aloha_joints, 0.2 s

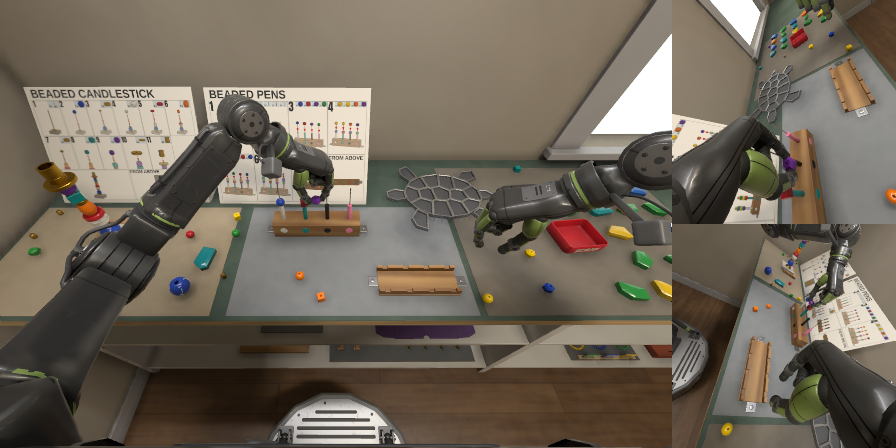R joints 117 81 -118 116 119 -58 -43, 380 -279 170, -2 1 -100, 34 94 0, 12, tips 15 28 124, 15 66 126, 6 44 74, -10 40 66, -21 39 59. L joints 59 22 -44 89 70 -84 -20, 523 43 148, 1 0 -100, -35 94 0, 7, tips 15 -30 124, 16 -60 126, 7 -44 65, -10 -42 57, -21 -41 52. Torso joints 402. Base. Head 0 50. Camera 100 -2 564, 64 0 -77, 0 -100 0
[1.026, 0.386, -0.768, 1.559, 1.216, -1.458, -0.354, 0.07, 0.015, -0.030, 0.124, 0.016, -0.060, 0.126, 0.007, -0.044, 0.065, -0.010, -0.042, 0.057, -0.021, -0.041, 0.052, 2.045, 1.407, -2.064, 2.020, 2.068, -1.020, -0.759, 0.12, 0.015, 0.028, 0.124, 0.015, 0.066, 0.126, 0.006, 0.044, 0.074, -0.010, 0.040, 0.066, -0.021, 0.039, 0.059, 0.402, 0.000, 0.000, 0.000, 0.001, 0.874]

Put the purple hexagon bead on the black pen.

[1.096, 0.325, -0.779, 1.493, 1.141, -1.456, -0.233, 0.00, 0.015, -0.037, 0.122, 0.016, -0.054, 0.124, 0.007, -0.044, 0.065, -0.011, -0.041, 0.058, -0.021, -0.041, 0.052, 2.045, 1.407, -2.064, 2.022, 2.068, -1.019, -0.757, 0.12, 0.015, 0.028, 0.124, 0.015, 0.065, 0.125, 0.006, 0.044, 0.074, -0.010, 0.040, 0.066, -0.021, 0.039, 0.059, 0.402, 0.000, 0.000, 0.000, 0.002, 0.874]
